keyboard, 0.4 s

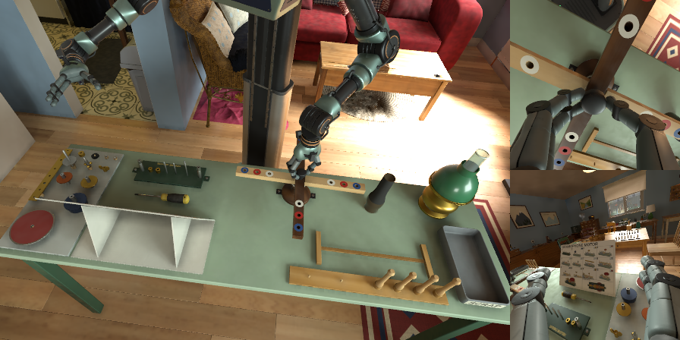R -552 598 802, 34 7 -94, -93 17 -32, 126, tips 0 -75 146, 12 74 147, -12 74 147. L 202 786 657, 1 100 0, 96 -1 26, 27, tips 0 22 145, 12 -22 146, -12 -21 146. Base. Camera 916, 4 76 64, 100 -5 0

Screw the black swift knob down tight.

L> a1 s1 e48 x15
